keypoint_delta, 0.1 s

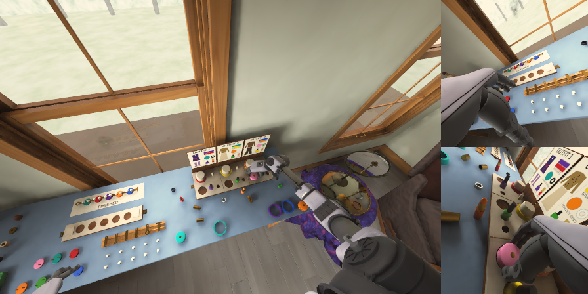R 216 873 409, 0 100 1, -97 0 24, 44, tips 15 15 124, 23 74 125, 5 73 126, -12 43 56, -28 40 51. L -482 669 -92, 0 100 0, 59 0 -81, 96, tips 15 12 123, 26 -105 124, 5 -106 125, -16 -106 122, -40 -102 103. Base. Camera 908, 0 81 59, 100 0 0

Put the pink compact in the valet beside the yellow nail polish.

R500504499486499504515499497t501513498i500495499m500493498r500500500l500499501 L500500500 B500500500
